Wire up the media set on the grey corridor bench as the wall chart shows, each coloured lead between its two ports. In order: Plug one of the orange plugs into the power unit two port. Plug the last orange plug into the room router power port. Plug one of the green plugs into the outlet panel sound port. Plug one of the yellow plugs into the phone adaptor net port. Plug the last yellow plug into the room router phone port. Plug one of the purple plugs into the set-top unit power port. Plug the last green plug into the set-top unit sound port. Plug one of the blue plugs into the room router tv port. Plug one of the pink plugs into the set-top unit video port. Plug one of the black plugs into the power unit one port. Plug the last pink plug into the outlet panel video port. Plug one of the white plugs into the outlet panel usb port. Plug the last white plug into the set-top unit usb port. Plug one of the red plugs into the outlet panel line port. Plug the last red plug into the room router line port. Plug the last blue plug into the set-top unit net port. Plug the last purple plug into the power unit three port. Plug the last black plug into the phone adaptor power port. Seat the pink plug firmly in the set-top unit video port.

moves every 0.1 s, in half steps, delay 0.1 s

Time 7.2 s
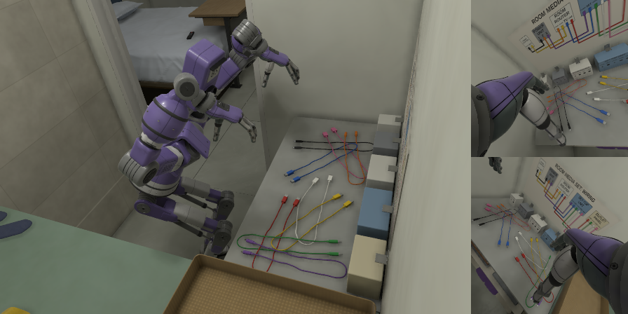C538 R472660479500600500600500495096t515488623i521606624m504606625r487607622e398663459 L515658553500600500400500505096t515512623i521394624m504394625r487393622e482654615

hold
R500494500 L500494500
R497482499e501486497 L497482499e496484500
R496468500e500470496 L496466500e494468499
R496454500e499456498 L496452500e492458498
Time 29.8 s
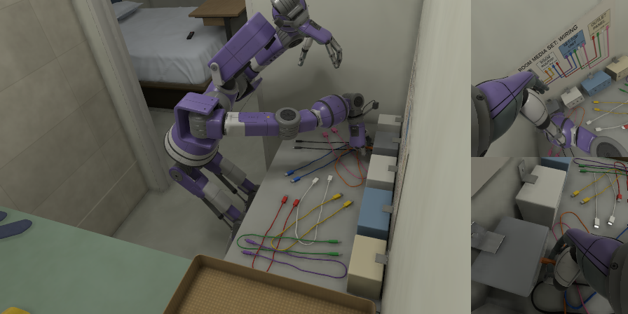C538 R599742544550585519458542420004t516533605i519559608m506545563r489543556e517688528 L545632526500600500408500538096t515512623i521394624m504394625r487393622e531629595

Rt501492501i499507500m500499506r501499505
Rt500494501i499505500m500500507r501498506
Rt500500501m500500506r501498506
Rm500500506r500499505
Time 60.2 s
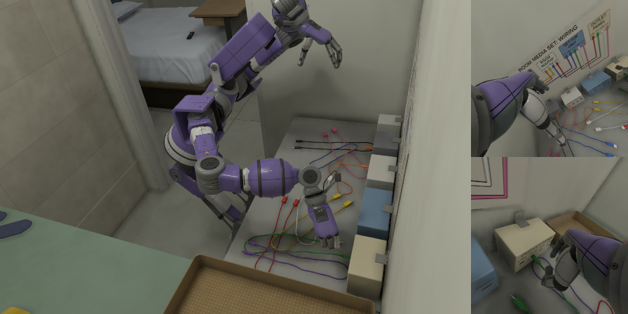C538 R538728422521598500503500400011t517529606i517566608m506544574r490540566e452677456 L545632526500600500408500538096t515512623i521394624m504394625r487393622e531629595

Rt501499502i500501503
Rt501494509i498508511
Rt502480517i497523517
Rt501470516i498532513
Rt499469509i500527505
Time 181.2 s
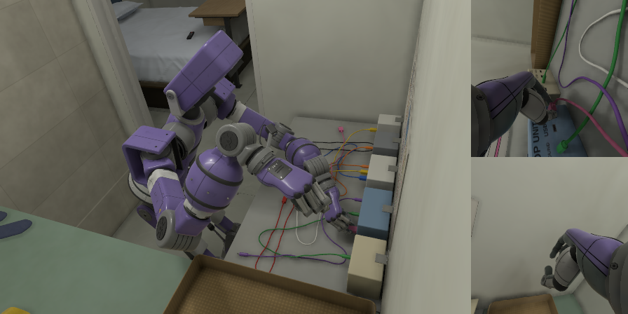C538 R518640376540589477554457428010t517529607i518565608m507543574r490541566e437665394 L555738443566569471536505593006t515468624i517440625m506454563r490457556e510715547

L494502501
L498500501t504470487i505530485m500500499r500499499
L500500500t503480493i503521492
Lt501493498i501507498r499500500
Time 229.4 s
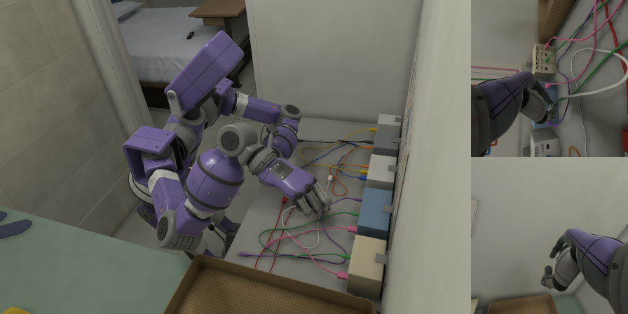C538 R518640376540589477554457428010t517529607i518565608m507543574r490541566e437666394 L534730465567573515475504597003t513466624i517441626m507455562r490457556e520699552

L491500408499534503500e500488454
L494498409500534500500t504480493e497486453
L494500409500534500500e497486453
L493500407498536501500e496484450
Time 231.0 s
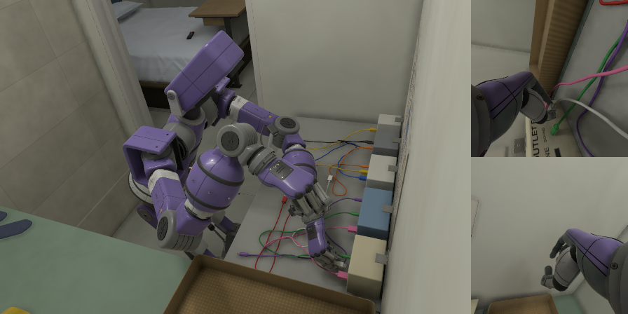C538 R518640376540589477554457428010t517529607i518565608m507543574r490541566e437666394 L537738411562573472538503592004t513467624i516441625m507455562r490457556e513691519

hold
Lt502490497
hold
hold
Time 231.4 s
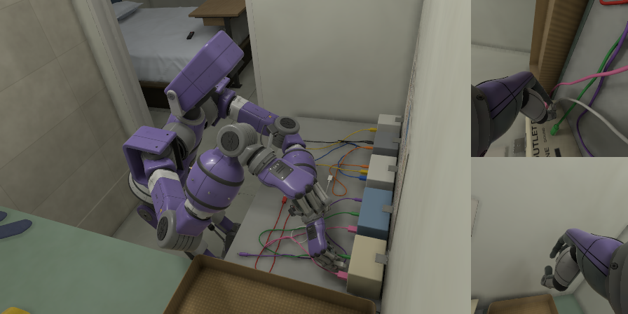C538 R518640376540589477554457428010t517529607i518565608m507543574r490541566e437666394 L537738411562573472538503592004t514467624i516441625m507455562r490457555e513691520

hold
hold
L506500499500500504500
L510500498499500509500
L507500497499498509500
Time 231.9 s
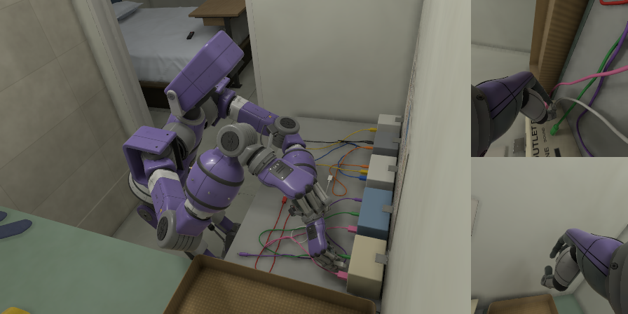C538 R518640376540589477554457428010t517529607i518565608m507543574r490541566e437666394 L537738411561574472538504592004t514467624i516441625m507455562r490457555e514691519

hold
L500500500500500500500
hold
hold
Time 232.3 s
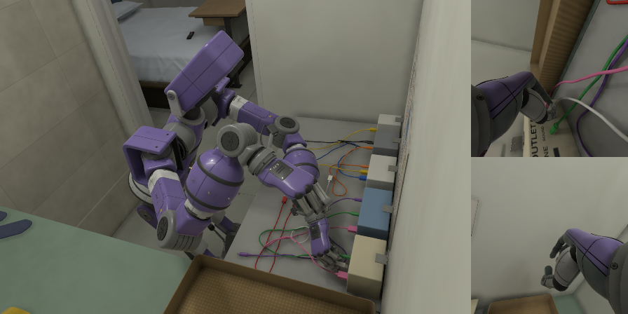C538 R518640376540589477554457428010t517529607i518565608m507543574r490541566e437666394 L538738411559576472538505593004t514467624i516441625m507455562r490457555e513690519

hold
L502500499498498501500
L504500498497496499500
L506500498
L506500498
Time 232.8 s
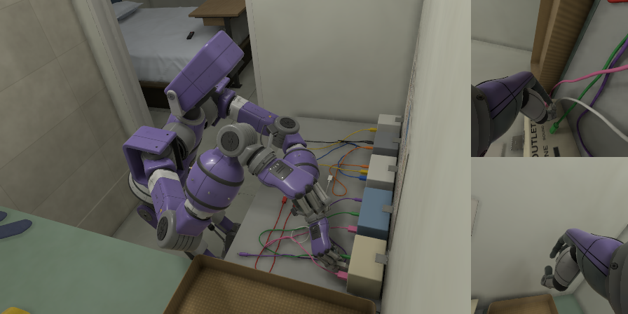C538 R518640376540589477554457428010t517529607i518565608m507543574r490541566e437666394 L538738411560575472536506593004t514467624i516441625m507455562r490457555e513691519

L507500497
L508500499
hold
Lt501490497i502510497
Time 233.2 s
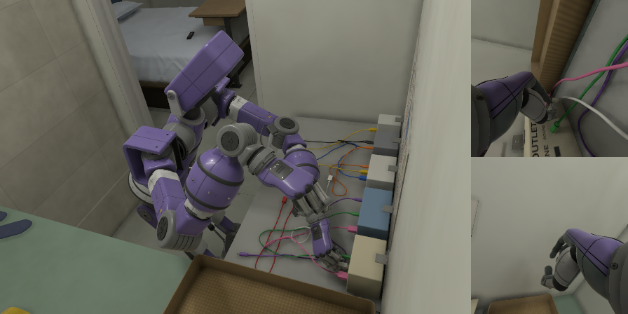C538 R518640376540589477554457428010t517529607i518565608m507543574r490541566e437666394 L539738410560575472536506593004t514467624i516441625m507455562r490457555e513691518

Lt500488496i502512496
Lt501485495i503514495
Lt501483494i502516494
Lt502482494i503518493
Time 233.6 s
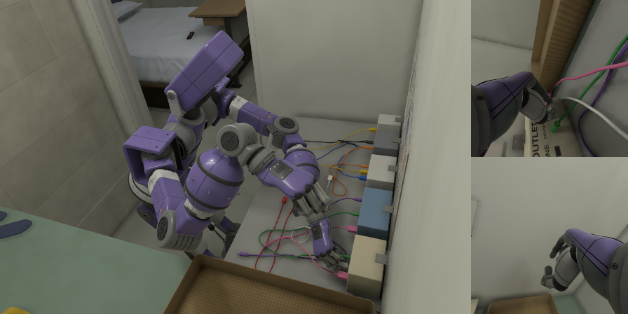C538 R518640376540589477554457428010t517529607i518565608m507543574r490541566e437666394 L540738410560575472536506593004t514467624i517441625m507455562r490457555e513691518

Lt502480493i503519492
L504502500
L506502499i502519492
hold
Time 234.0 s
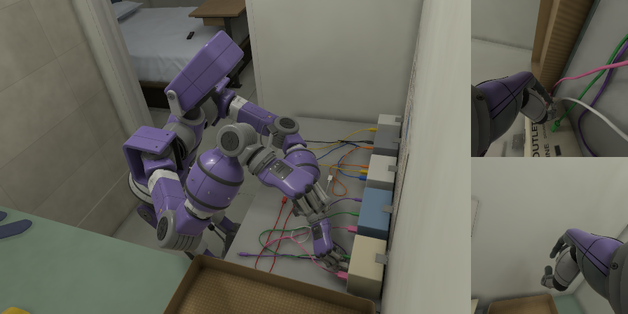C538 R518640376540589477554457428010t517529607i518565608m507543574r490541566e437666394 L540738410560575472536506593003t514466624i519442625m507455562r490457555e513691518

L504502498
hold
hold
L506502499t504476491i503522490m500500501
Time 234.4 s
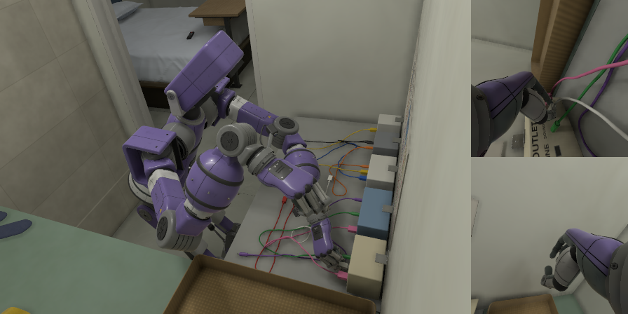C538 R518640376540589477554457428010t517529607i518565608m507543574r490541566e437666394 L540738410560575472536506593003t513467624i517442625m507455562r490457555e513691518

Lt506465483i506533482r500500501
L510502498t506463481i506535480
L512502497
L516502497500500500500
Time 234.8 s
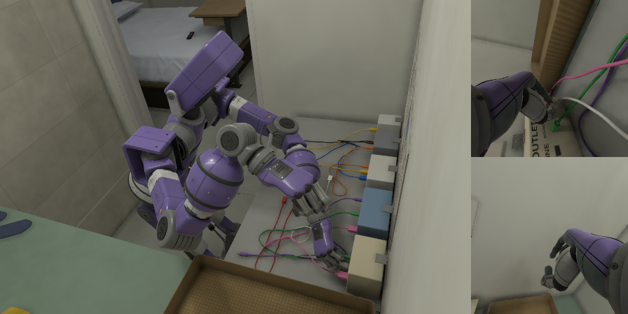C538 R518640376540589477554457428010t517529607i518565608m507543574r490541566e437666394 L540738410559575472536506593003t514466624i517442625m507455563r490457556e513690518

L519502498
L519502498
L522504500
L522504500
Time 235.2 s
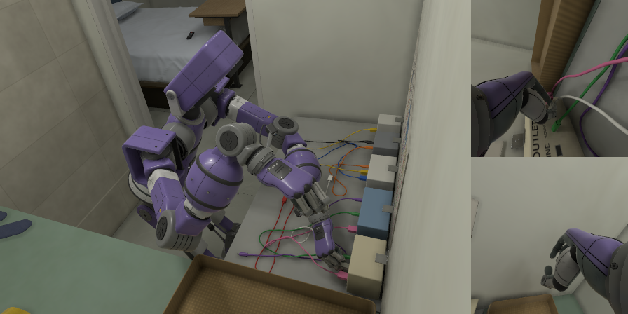C538 R517640376540589477554457428010t517529607i518565608m507543574r490541566e437666394 L541738409559575471537506593002t515466624i517442625m507455563r490457556e512690517

hold
hold
L504502500
L497502499e501496502
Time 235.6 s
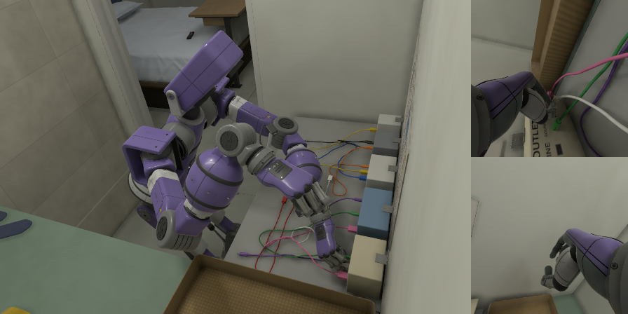C538 R517640376540589477554457428010t517529607i518565608m507543574r490541566e437666394 L542738409559576471537506593002t515465624i516442625m507455563r490457556e512690517

L494502501e503496501
L494502501
Lt505467484i507533482m500500499r500500499
L499500498t504475490i505526488
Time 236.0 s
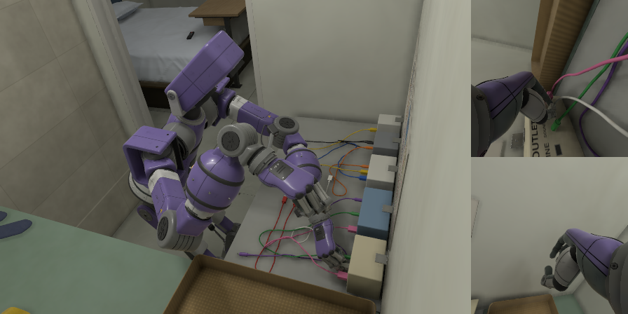C538 R518640376540589477554457428010t517529607i518565608m507543574r490541566e437666394 L541738409560575472536506593002t513465624i516442625m507455563r490457556e513690517

Lt502491497i502509497m500500499r499500500
Lt501500500i500499500m500500501r500500501
Lt500501500i500499500m500500501
Lt500501500i499498500
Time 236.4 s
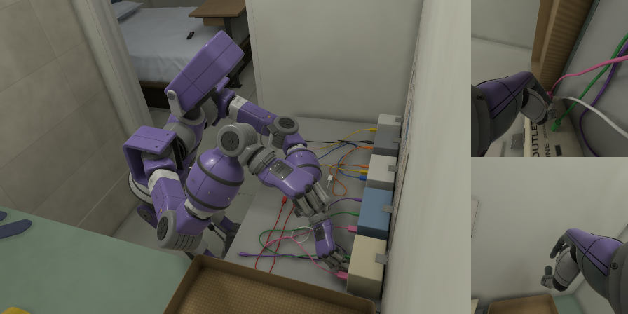C538 R518640376540589477554457428010t517529607i518565608m507543574r490541566e437666394 L541738409560575472536506593005t513468624i516440625m507455563r490457556e513689517

Lt500501500i500498500
Lt501502499i500496500
hold
Li499495500
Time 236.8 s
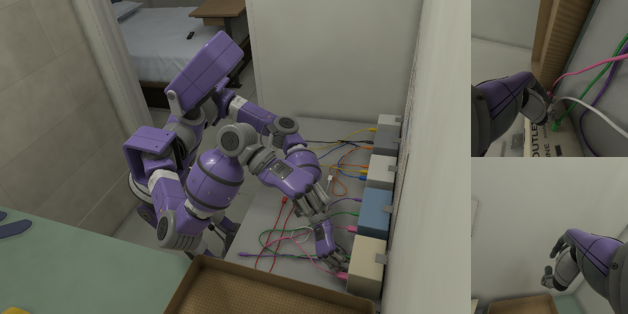C538 R518640376540589477554457428010t517529607i518565608m507543574r490541566e437666394 L541738409560575472536506593008t513470624i516440625m507455563r490457557e513689517

Lt500501500
Li499495500
Li500494501
hold
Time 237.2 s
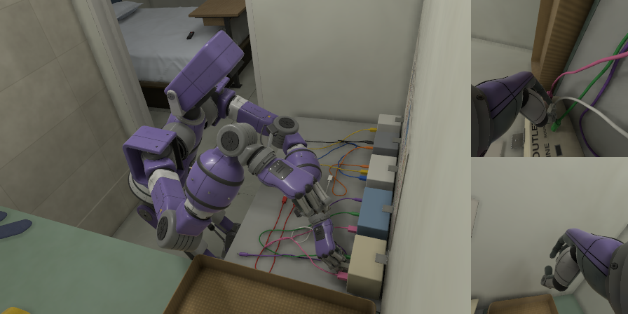C538 R518640376540589477554457428010t517529607i518565608m507543574r490541566e437666394 L541738409560575472536506593009t514471623i516439624m507455563r490457557e513689517

L499498498t500499500
L494482502i499494502
L485464506
L475450513
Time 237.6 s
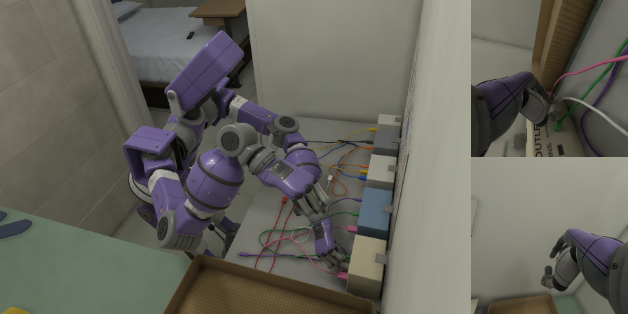C538 R518640376540589477554457428010t517529607i518565608m507543574r490541566e437666394 L540734410559575472536506593011t514470623i515433626m507455563r490457557e514688518

L467450519t500501501i500502500m500501504r500501503
L460458519t501500501i500504499m500500506r500501505
L461470516m500501507r500501505
L476484510m499500504r500501505
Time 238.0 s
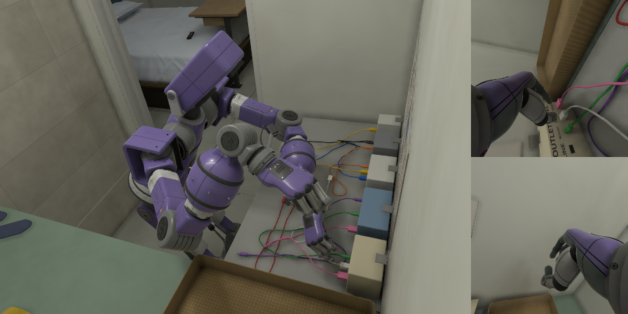C538 R518640376540589477554457428010t517529607i518565608m507543574r490541566e437666394 L533726413560575472536506593011t514471624i515435626m507455568r490458560e517686522

L491494504r500501504
Lm499500502r500501504
Lm500500502
Lm500500502e502490499
Lm500500502e507466497
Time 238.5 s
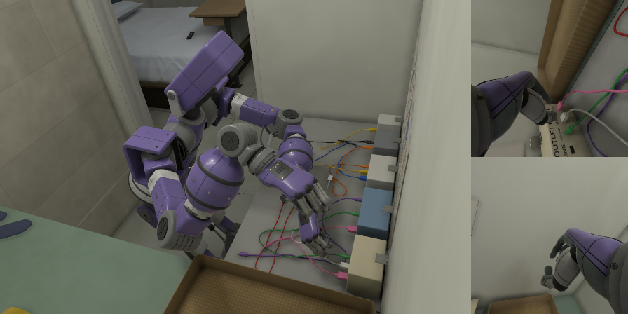C538 R518640376540589477554457428010t517529607i518565608m507543574r490541566e437666394 L531725414560575472536506593009t515470624i515436625m506456572r490459566e517685523

Le510440493
L500500500e507426491
Lm500500501e501420487
Le495426483
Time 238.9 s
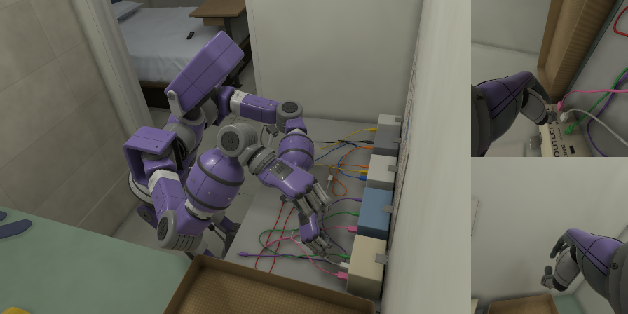C538 R518640376540589477554457428010t517529607i518565608m507543574r490541566e437665394 L531725414560575472536506593009t515470624i515436625m506456573r490459566e519671521

Le490430481
Le483432477
Le480440474
Le478448474
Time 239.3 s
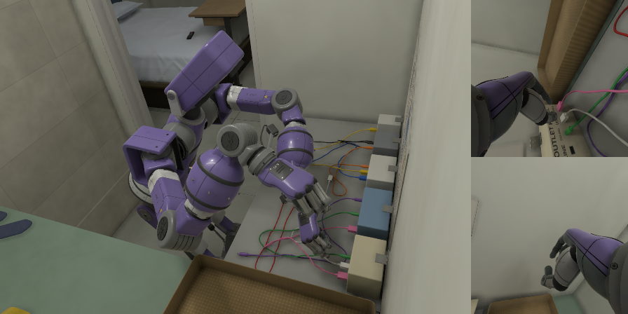C538 R518640376540589477554457428010t517529607i518565608m507543574r490541566e437665394 L531725414560575472536506593009t515470624i515436625m506456574r490459566e517661518

Le481460480
hold
L500500500
hold
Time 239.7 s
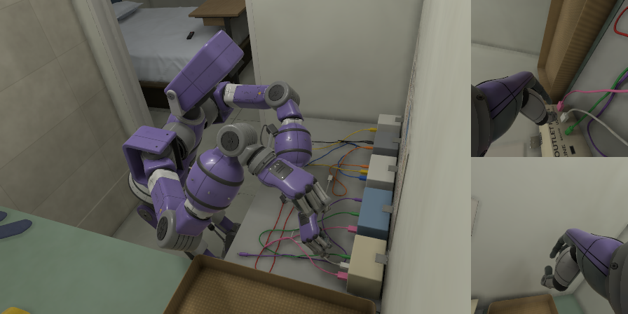C538 R518640376540589477554457428010t517529607i518565608m507543574r490541566e437665394 L531725414560575472536506593009t515470624i515436625m506456574r490459566e513653515

hold
L493502525500490500500e518516523
L489504550499478498500e530520546
L486504574499470498500e531514552
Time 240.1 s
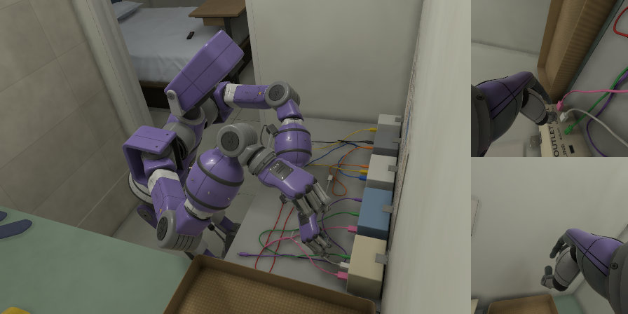C538 R518641375540589477554457428010t517529607i518565608m507543574r490541566e437666394 L530726417561575475532506595009t515470624i515436625m506456574r490459566e517655519

L484500585499464498500
L483502588501462497500
L483504588501462497500t501502500i500498500
L486504589501462497500
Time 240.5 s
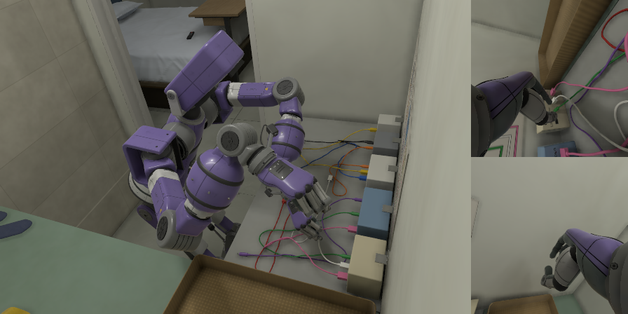C538 R518640376540589477554457428010t517529607i518565608m507543574r490541566e437665394 L527726435566574490508506599009t515470624i515436625m506456574r490459566e521657528

L488504590501460497500t500502500
L490504593503460497500
L494504592503460497500
L502504591503460497500
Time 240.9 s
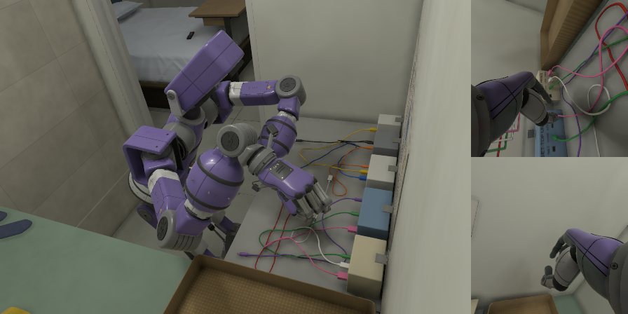C538 R518640376540589477554457428010t517529607i518565608m507543574r490541566e437665394 L525726455568573508481507598012t515472624i515434625m506456574r490459566e523658533

L510504589504460498500e505502517
L522502588504460498500
L532502586504460498500
L545502581504460498500
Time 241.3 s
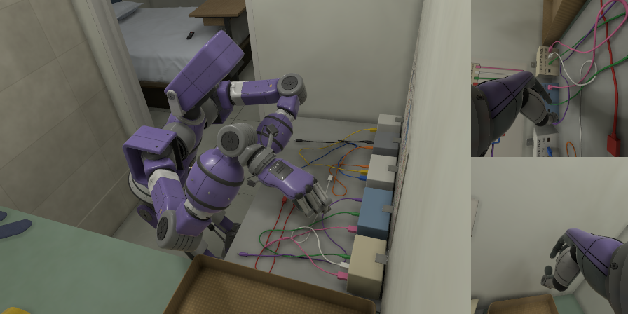C538 R518640376540589477554457428010t517529607i518565608m507543574r490541566e437666394 L527726473564572527455506589012t515472624i515434625m506456574r490459566e525659539

L556502576504460498500e507502536
L562504569503462497500e507498536
L566506568503462497500e505502533
L565514566504462498500e504508531
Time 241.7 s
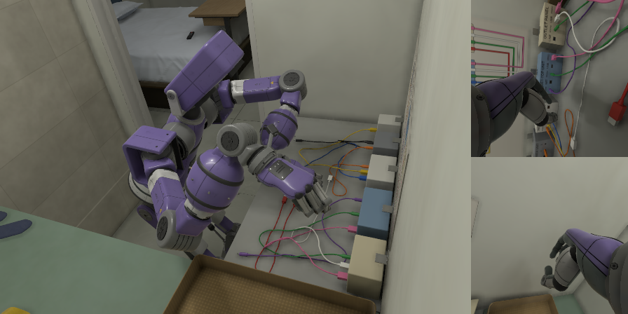C538 R518640376540589477554457428010t517529607i518565608m507543574r490541566e438666394 L538727490555570545433506574012t515472624i515434625m506456574r490459566e526660547

L561520565504462498500
L550536566502462499500
L536552563502464499500
L525554554503466497500
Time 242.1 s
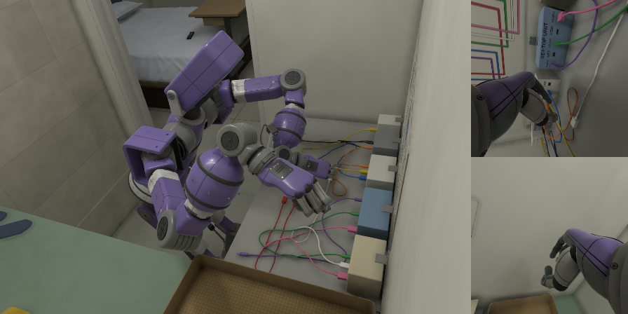C538 R518640376540589477554457428010t517529607i518565608m507543574r490541566e437666394 L549733504541569559415505553012t515472624i515434625m506456574r490459566e527665553

L514550544504472498500
L506532524502484499500
hold
hold
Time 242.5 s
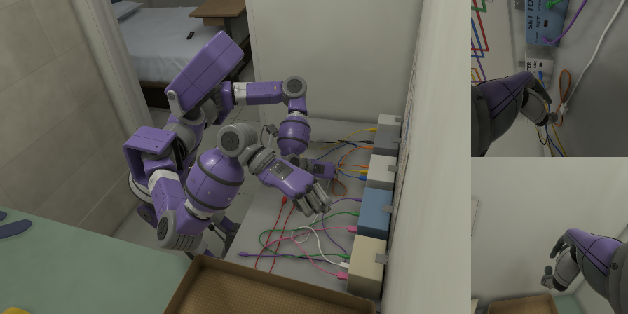C538 R518640376540589477554457428010t517529607i518565608m507543574r490541566e437666394 L552741512531568566408505538012t515472624i515434625m506456574r490459566e527670553

L500500500
hold
hold
L489516485e498508481
L482532473500502500500e496518465
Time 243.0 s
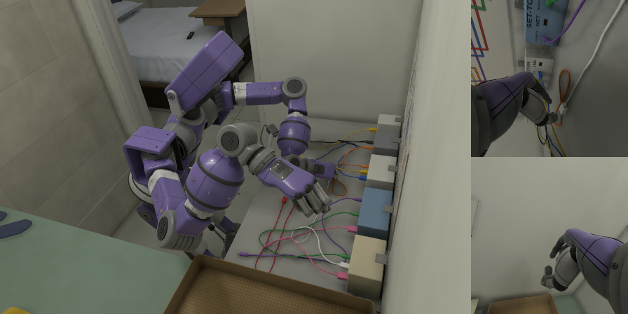C538 R518640376540589477554457428010t517529607i518565608m507543574r490541566e437666394 L551742511531568566408505538012t515472624i515434625m506456574r490459566e527671552

L483538475
L492532486
L498524496
L502514499
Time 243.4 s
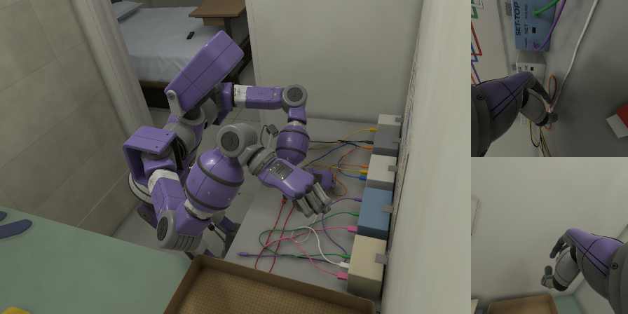C538 R518640376540589477554457428010t517529607i518565608m507543574r490541566e437665394 L549749507532568566408505539012t515472624i515434625m506456574r490459566e526676547

L510506504
L517504510
L519504520t503500500
L518502527
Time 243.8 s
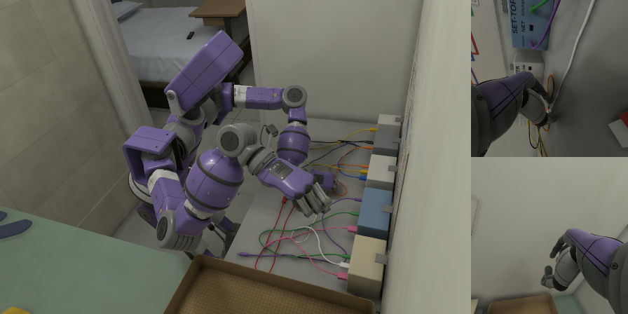C538 R518640376540589477554457428010t517529607i518565608m507543574r490541566e437665394 L551749509532568566408505539012t512473624i515434625m506456574r490459566e526676548

L514502527t504500500
L509504520t504501500
L505504513t505501500
hold
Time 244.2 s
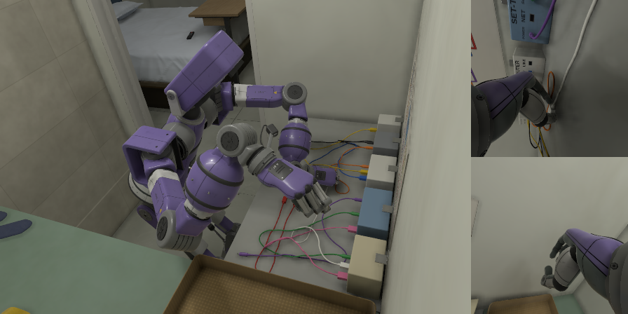C538 R518640376540589477554457428010t517529607i518565608m507543574r490541566e437666394 L553749512532568566408505539012t513472624i515434625m506456574r490459566e527675552

Lt505502501
Lt503500501i500502500
Lt502497501i500504500
Li500504500
Lt502495500i500504500
Lt502495500i500504500
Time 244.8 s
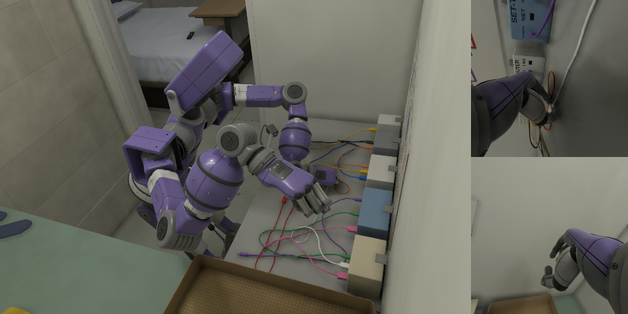C538 R518640376540589477554457428010t517529607i518565608m507543574r490541566e437666394 L553749513532568566408505539009t513470624i516438625m506456574r490459566e527675552

Lt502494500i500505500
Li500505500
Lt503496499i501504499
Lt503490497i502510497m500500498r500500498
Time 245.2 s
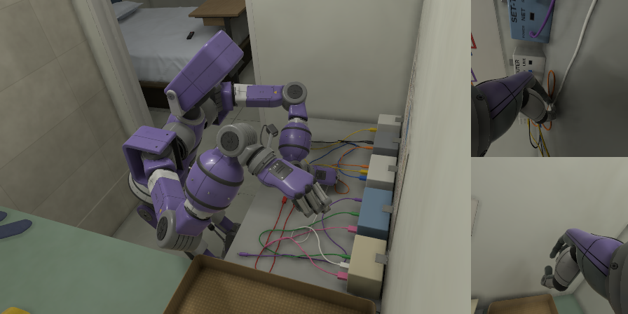C538 R518640376540589477554457428010t517529607i518565608m507543574r490541566e437665394 L553749513532568566408506539005t513468625i515440626m506456574r490459566e527675552

Lt504484495i503515495m500500497r500500497
L498502501i502516495
L498496501t503485496m500500497r500500497
L498486501m500500497r500500497e502486504
